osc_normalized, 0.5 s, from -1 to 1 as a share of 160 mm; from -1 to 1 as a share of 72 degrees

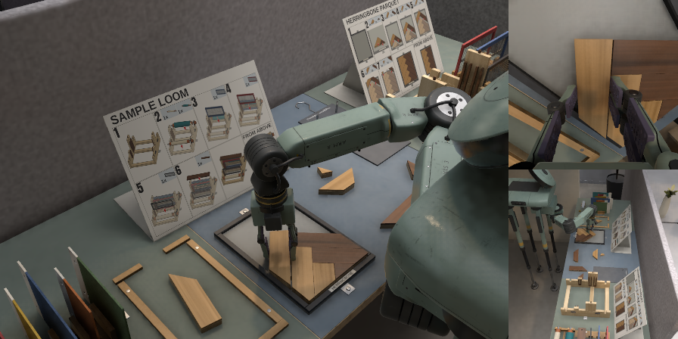R 544 -1 860, -9 -10 -99, -70 -70 13, 43. Base. Camera 16 565 1677, 58 -54 -62, -68 -73 0

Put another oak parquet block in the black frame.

[0.000, -0.001, -0.002, 0.000, 0.000, 0.000, 0.03, 0.000, 0.000, 0.000]
